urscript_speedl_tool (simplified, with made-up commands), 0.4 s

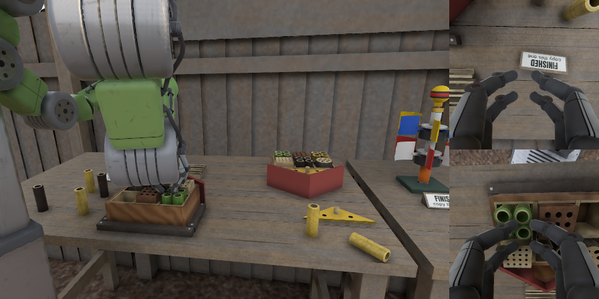R -155 300 680, 3 100 1, -99 2 16, 17, tips 19 -17 147, 18 16 147, -18 16 146, -18 -17 147. L -358 285 975, 0 100 0, -99 0 16, 18, tips 19 17 147, 18 -17 146, -18 -17 146, -18 17 146. Base. Camera 404, -1 29 96, 100 2 0

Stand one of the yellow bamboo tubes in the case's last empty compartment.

right: speedl(in_tool([0.000, 0.000, -0.030, -0.02, 0.02, 0.00]), a=5)
right: rq_move(222)
right: set_thumb([0.000, 0.000, 0.000])
right: set_index([0.000, 0.000, 0.000])
right: set_middle([0.000, 0.000, 0.000])
right: set_ring([0.000, 0.000, 0.000])
left: speedl(in_tool([0.000, 0.000, 0.000, 0.00, 0.00, 0.00]), a=5)
left: rq_move(217)
left: set_thumb([0.000, 0.000, 0.000])
left: set_index([0.000, 0.000, 0.000])
left: set_middle([0.000, 0.000, 0.000])
left: set_ring([0.000, 0.000, 0.000])
set_base([0.000, 0.000, 0.000])
